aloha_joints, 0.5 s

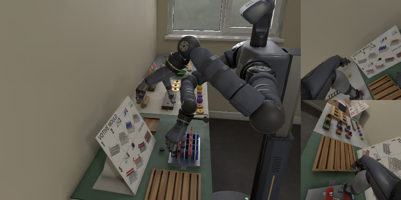R joints 59 -7 -91 88 37 -63 41, 376 244 93, 0 -1 -100, 50 87 -1, 29, tips 19 15 125, 15 74 125, 7 43 74, -10 40 66, -21 39 60. L joints 91 85 -58 116 86 -88 30, 449 400 427, 0 0 -100, -100 0 0, 96, tips 15 12 123, 21 -106 124, 4 -106 125, -13 -107 122, -28 -104 102. Torso joints 754. Base. Camera 319 1250 813, 16 -90 -41, -98 -17 -1
[1.592, 1.487, -1.017, 2.025, 1.496, -1.529, 0.526, 1.00, 0.015, 0.012, 0.123, 0.021, -0.106, 0.124, 0.004, -0.106, 0.125, -0.013, -0.107, 0.122, -0.028, -0.104, 0.102, 1.038, -0.128, -1.593, 1.541, 0.638, -1.094, 0.713, 0.30, 0.019, 0.015, 0.125, 0.015, 0.074, 0.125, 0.007, 0.043, 0.074, -0.010, 0.040, 0.066, -0.021, 0.039, 0.060, 0.754, 0.000, 0.000, 0.000]

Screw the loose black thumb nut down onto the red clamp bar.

[1.591, 1.491, -1.017, 2.027, 1.498, -1.527, 0.525, 1.00, 0.015, 0.012, 0.123, 0.021, -0.106, 0.124, 0.004, -0.106, 0.125, -0.013, -0.107, 0.122, -0.028, -0.104, 0.102, 1.063, -0.032, -1.583, 1.585, 0.678, -1.057, 0.671, 0.22, 0.014, 0.021, 0.124, 0.015, 0.073, 0.125, 0.007, 0.043, 0.074, -0.010, 0.041, 0.065, -0.021, 0.039, 0.060, 0.754, 0.000, 0.000, 0.000]
